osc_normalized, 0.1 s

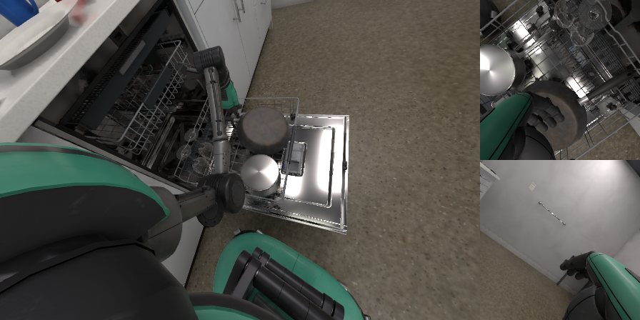R 672 -260 842, 57 11 -81, 79 19 59, 96, tips 15 -12 123, 22 106 124, 3 106 126, -13 106 122, -28 104 102. L 607 439 574, 75 30 -60, 60 8 79, 54, tips 15 -12 124, 21 -81 126, 4 -81 125, -13 -82 122, -28 -84 109. Base. Head 35 40. Camera 265 49 992, 25 44 -87, 50 -82 -27

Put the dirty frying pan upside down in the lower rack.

done
